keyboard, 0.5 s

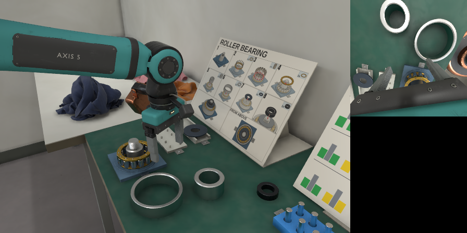R -45 397 610, 0 100 0, -61 0 -79, 90. Camera 486, -3 45 89, 100 6 0

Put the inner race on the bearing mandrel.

> d74 f9 s51
